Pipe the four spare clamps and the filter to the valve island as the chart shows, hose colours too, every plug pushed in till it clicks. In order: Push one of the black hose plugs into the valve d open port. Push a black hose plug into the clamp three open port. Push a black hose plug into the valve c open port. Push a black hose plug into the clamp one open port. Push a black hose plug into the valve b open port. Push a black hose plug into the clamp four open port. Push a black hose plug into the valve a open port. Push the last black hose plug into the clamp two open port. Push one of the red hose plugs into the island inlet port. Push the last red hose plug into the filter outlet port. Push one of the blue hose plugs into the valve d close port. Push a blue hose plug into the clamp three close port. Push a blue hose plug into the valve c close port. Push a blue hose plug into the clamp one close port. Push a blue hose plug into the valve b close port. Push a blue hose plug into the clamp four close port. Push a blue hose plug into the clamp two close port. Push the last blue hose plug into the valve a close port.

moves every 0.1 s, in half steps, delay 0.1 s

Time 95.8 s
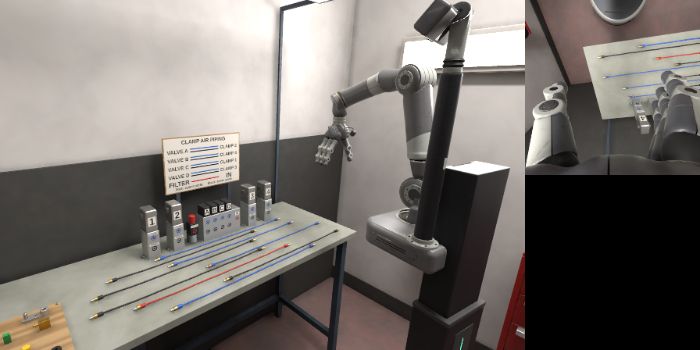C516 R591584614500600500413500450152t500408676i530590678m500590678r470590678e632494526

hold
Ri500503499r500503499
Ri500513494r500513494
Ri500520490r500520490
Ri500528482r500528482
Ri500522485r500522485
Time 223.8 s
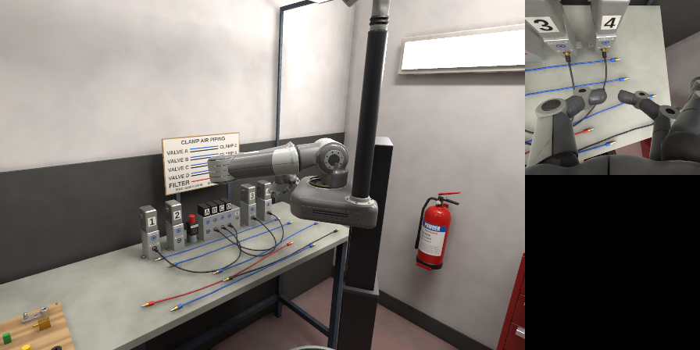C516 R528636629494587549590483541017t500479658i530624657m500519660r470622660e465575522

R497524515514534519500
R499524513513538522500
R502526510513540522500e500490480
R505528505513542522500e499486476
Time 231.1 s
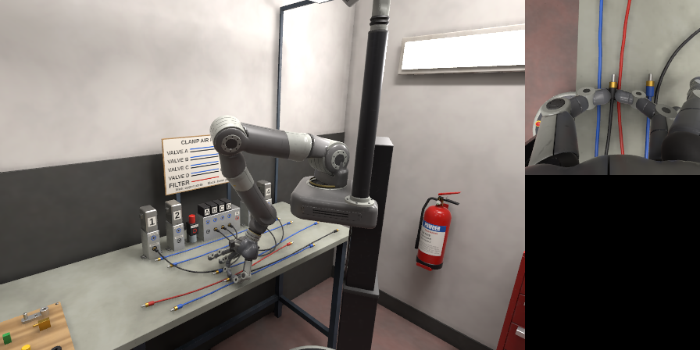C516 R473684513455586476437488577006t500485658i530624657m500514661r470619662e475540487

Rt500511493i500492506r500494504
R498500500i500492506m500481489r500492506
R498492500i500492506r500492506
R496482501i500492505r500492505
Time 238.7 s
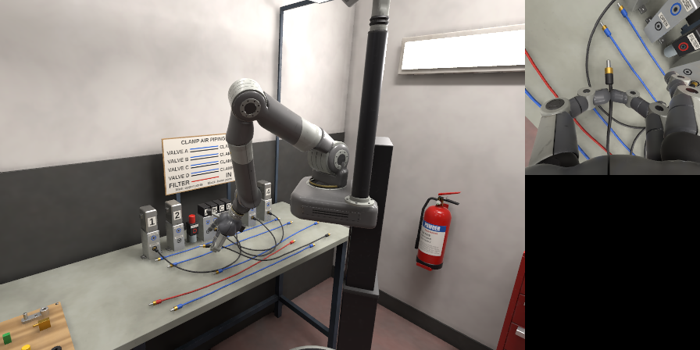C516 R453660539450584523510480597000t500485658i530595676m500505662r470595676e491517474

R499504564511546502500e524568421
R498504566510548500500t500522484e513556448
R498504566510548500500e500540473
R500504566510548498500e487528499
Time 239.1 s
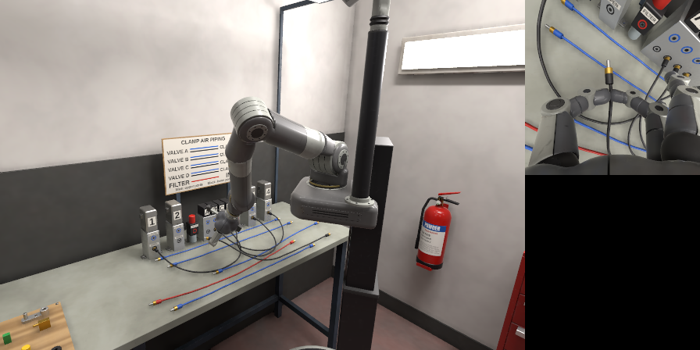C516 R454661554462582544544474586000t500485659i530595676m500505662r470595676e493528464

R500506566509548496500e474520522
R498508568509546496500e463514539
R494520567507542496500
R486536566505534497500
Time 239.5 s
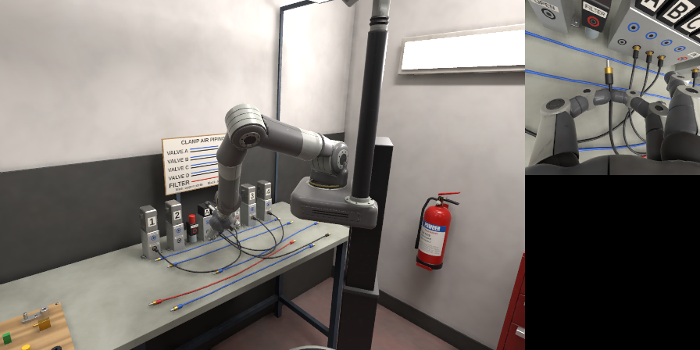C516 R454663569483579559571468563000t500485658i530595676m500505662r470595676e485532472

R481544555503522497500
R481542537502510500500e464534544
R487528517e481524525
R493514508e490514512
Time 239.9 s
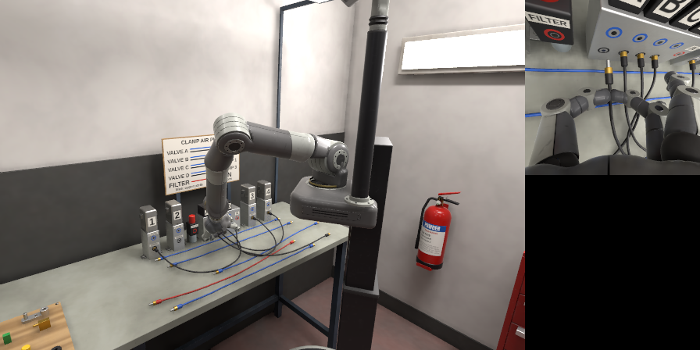C516 R450672579493578562578466552000t500485658i530595676m500505662r470595676e477539481

Rt500519487i500498501m500470475r500498501e498504502
R500500500t500516490i500497501m500474480r500497501
Rt500513492i500496501m500479484r500495502
Rt500511493i500498501m500481487r500497501
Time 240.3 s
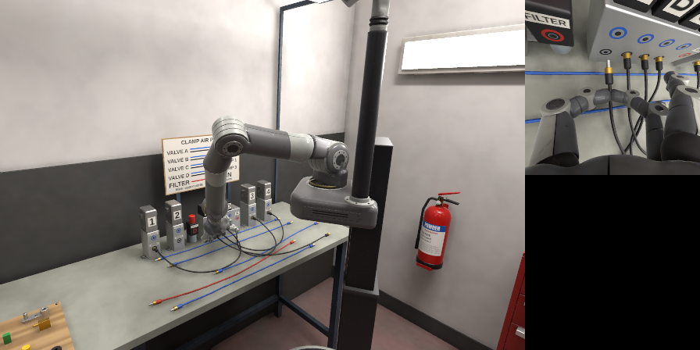C516 R450673580492578562578466552000t500485659i530593677m500505662r470593677e477540482

Ri500500499r500501500
Ri500502499r500502499
Ri500502499r500503499
hold
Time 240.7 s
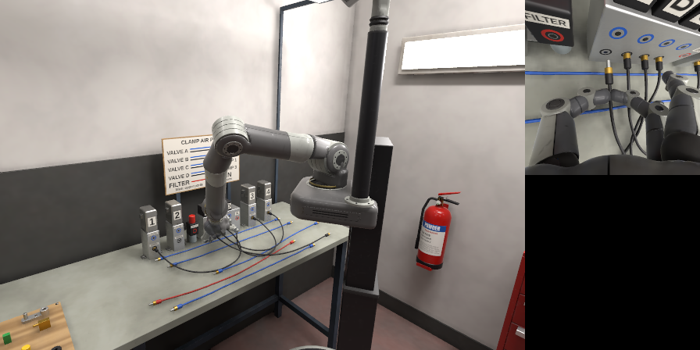C516 R450673580492578562578466552000t500485659i530592677m500505662r470593677e477540482

hold
Ri500501500
hold
hold
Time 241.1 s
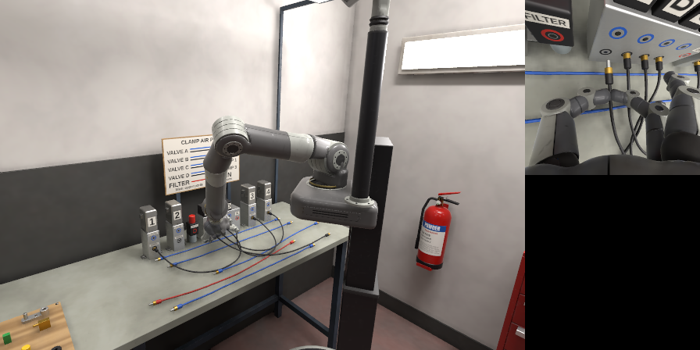C516 R450673580492578562578466552000t500485659i530594677m500505662r470594677e477540482

hold
hold
hold
R493500504497502497500
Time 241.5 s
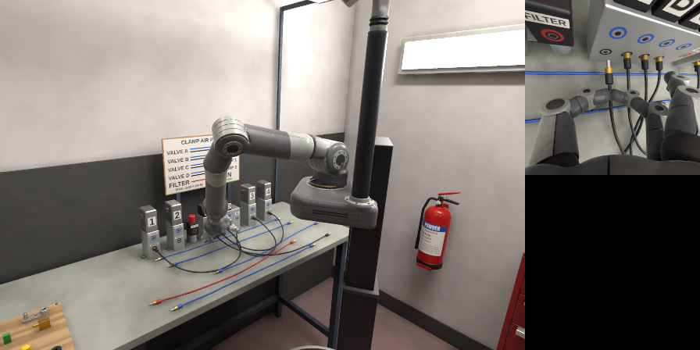C516 R450673580492578562578466552000t500485659i530595677m500505662r470594677e477540482

R486500509495502497500
R485500515496500499500t500512492m500480485
R490500512498500498500t500511493m500481486
R490498510
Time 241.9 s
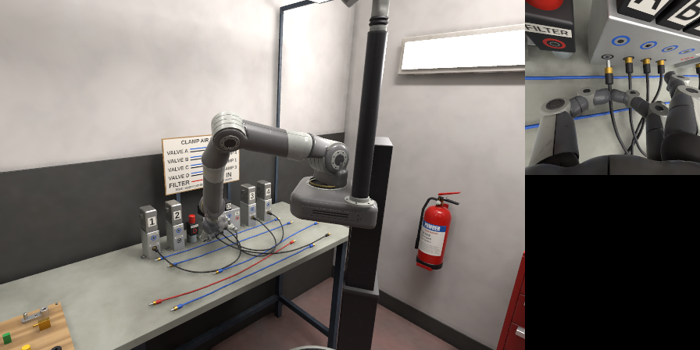C516 R447673582494580560578466552000t500485659i530595677m500505662r470594677e474536490

R488498511
R491500514
R489500517t500512492m500480485
R490500521t500514491m500476482
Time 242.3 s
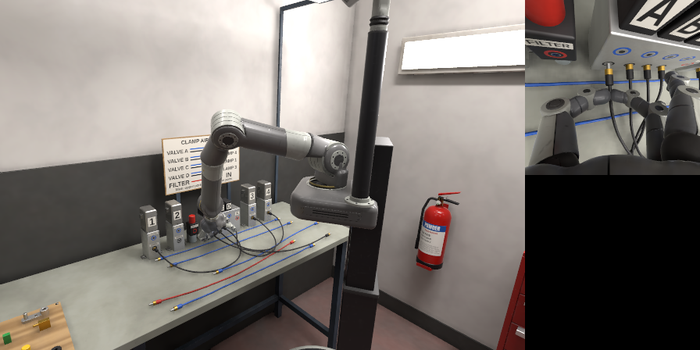C516 R446673584494580560578466552000t500485659i530595677m500505662r470594677e473536493

R490500522t500516489m500474479e491498526
R487500523t500518488m500471476e492496528
R485500526t500520486m500468473
R485498524t500522485m500466470
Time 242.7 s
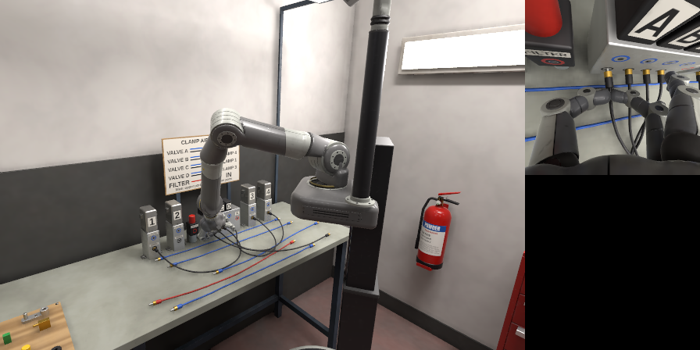C516 R445673586494580560578466553000t500485658i530595677m500506662r470594677e472535496

R484498520
R495500507
R500498498
R503500495
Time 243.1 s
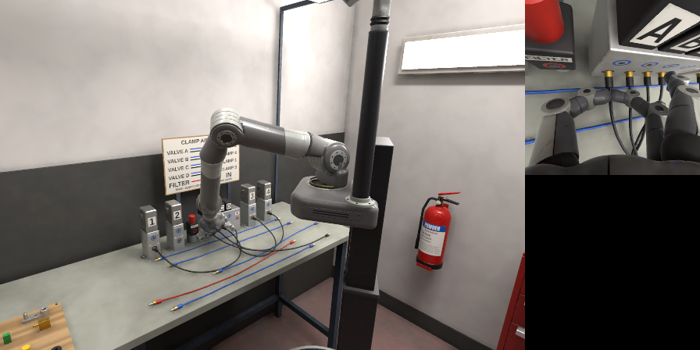C516 R444673586494580560578466553000t500485658i530595677m500505662r470594677e472535496

R505500495
R503500495
Rt500521486i500499500m500467472
Rt500518488i500496501m500471477r500496501
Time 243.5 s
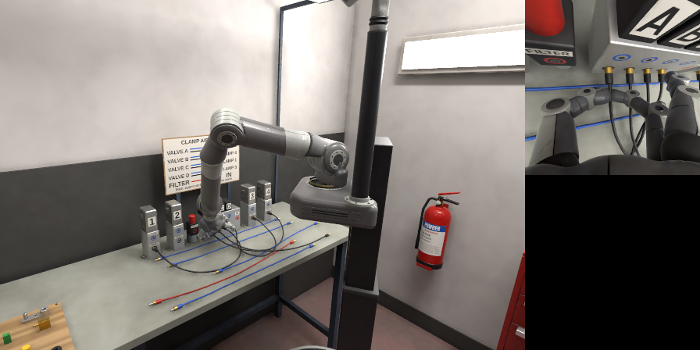C516 R445673585494580560578466552000t500485658i530595677m500505662r470594677e473535495

Rt500514491i500494502m500476482r500495502
Rt500513492m500479484
Rt500508494i500507497m500486488r500507497
Rt500500497i500521490m500501494r500517491
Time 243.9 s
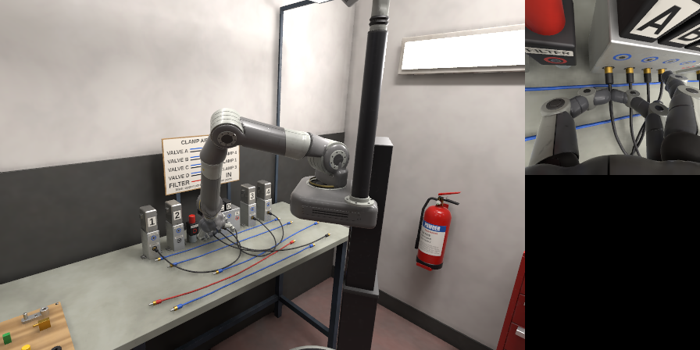C516 R445673585494580560578466552000t500485659i530589678m500506662r470590678e473535494

Rt500494499i500532481m500512497r500529483
Rt500493500i500524484m500513498r500520488
Ri500515489m500513501r500516489
Rt500497501i500508493m500506501r500510492
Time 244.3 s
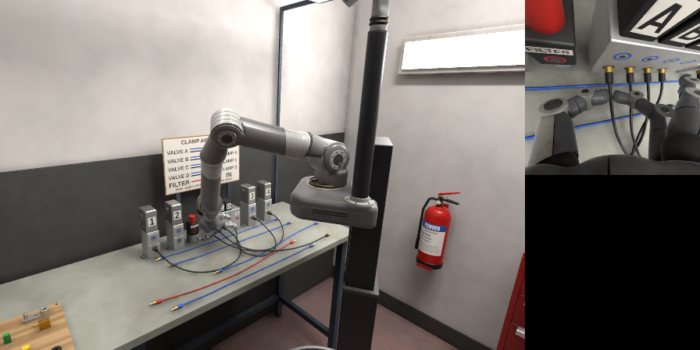C516 R445673585494580560578466552012t500481657i530619662m500516659r470616664e473535494

hold
Ri500502498r500505496
hold
Rm500499500
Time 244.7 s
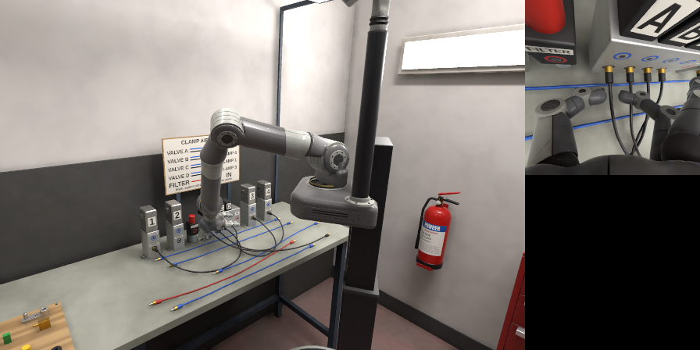C516 R445673585494580560578466552018t500479658i530625656m500519660r470625657e473535494

hold
R500498498
R502486489
R506470478
R517452464
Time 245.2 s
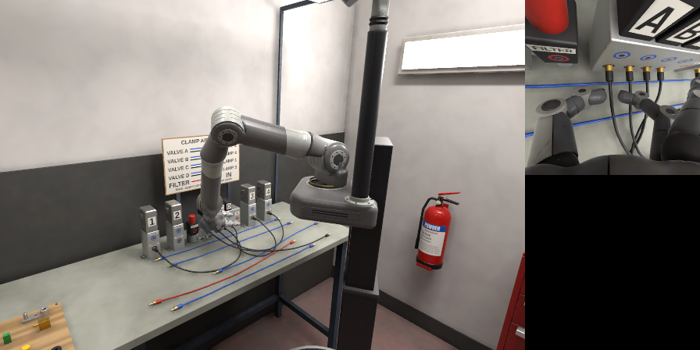C516 R445670582494580560578466552017t500479658i530625657m500519660r470625657e475532493

R536444458500504500500
R572454474498514500500
R606472498497528503500
R619490520497536503500
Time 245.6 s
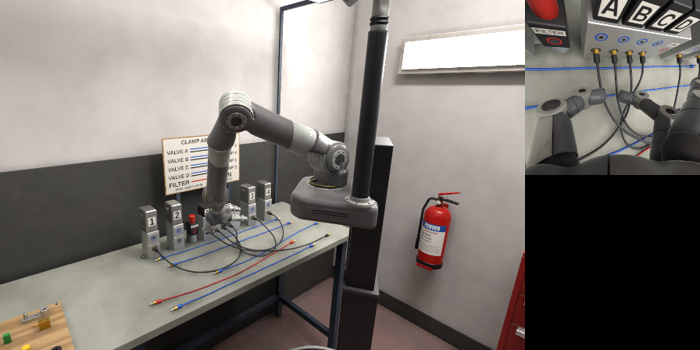C516 R461660576499580559584468544017t500479658i530625657m500519660r470625657e482520488

R621500531497538503500
R622504537495540503500
R623504539495542503500
R621504542495542505500
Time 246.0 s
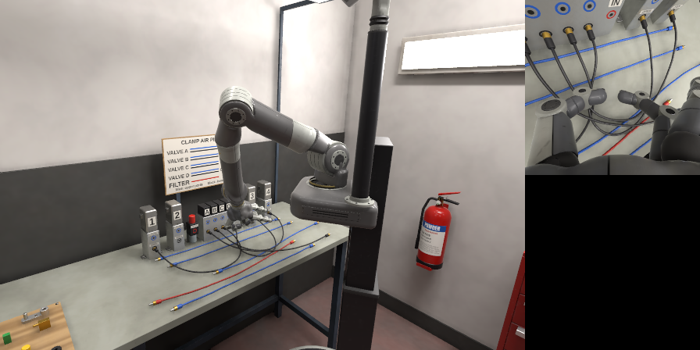C516 R488660584514583555595473518017t500479658i530625657m500519660r470625657e480518495

R619504542497540505500
R617504542497540505500
R618504544495540505500
R616504547497540505500
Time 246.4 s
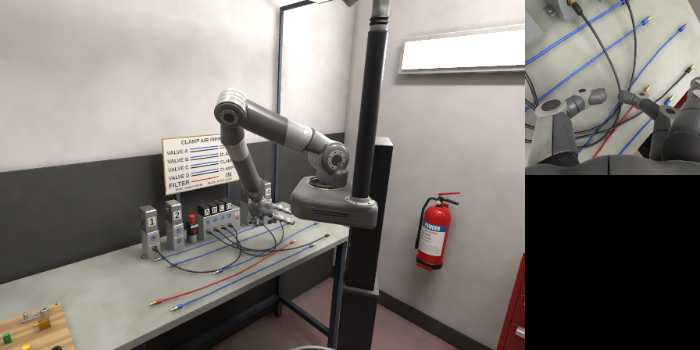C516 R515661593526585546597477488017t500479658i530625657m500519660r470625657e475520511

R615502549499542504500
R614502547499542506500
R616502547499540506500
R618504544503538503500
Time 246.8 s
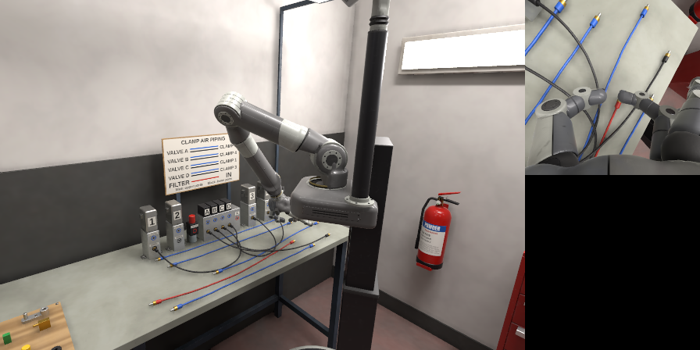C516 R541662604535587536589482458017t500479658i530625657m500519660r470625657e474523538

R620506536505538503500
R619512522505536503500
R616522508507532503500
R605532496506526501500
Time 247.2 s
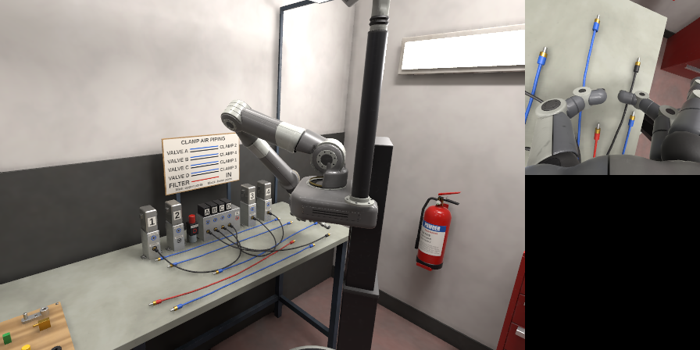C516 R568665609541587529574486435017t500479658i530625657m500519660r470625657e476535561

R589538487504518499500
R565532486502512500500
R544524487502508500500
R523512491500504500500
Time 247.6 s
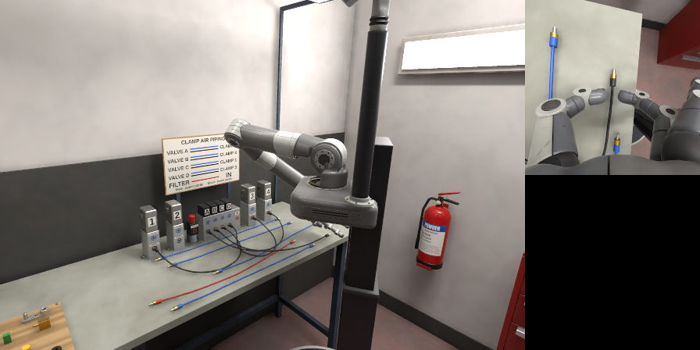C516 R584673606544586526567488426017t500479658i530625657m500519660r470625657e477552571

hold
hold
hold
R498522500500502500500
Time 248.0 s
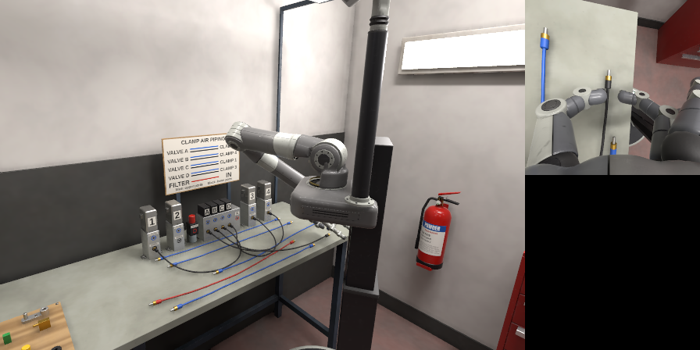C516 R584673606544586525566488426017t500479658i530625657m500519660r470625657e477553571

R498544500500504500500
R498546500
R498540500
R500530500
